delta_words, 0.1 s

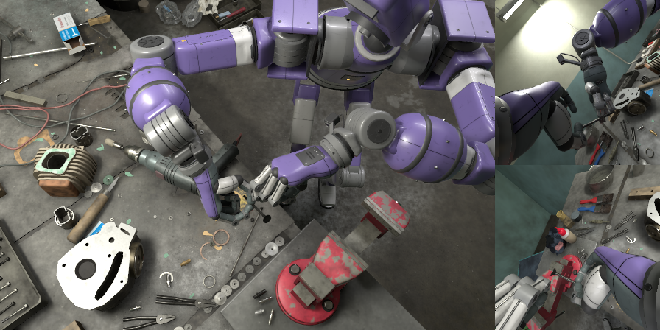R 24 755 280, 90 44 1, -31 66 -68, 0, tips 18 38 106, 19 52 108, 7 44 63, -10 43 56. L 48 706 264, -41 76 -51, 81 56 17, 12, tips 17 -27 106, 18 -66 108, 6 -43 74, -10 -40 66. Camera 1030, 1 90 44, 100 -1 0

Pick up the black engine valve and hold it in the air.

R down 1 away 1 open 1t501509495i502491494m500500500r500500500 L right 0 open 1t500500501i499499500m500500500r500500500
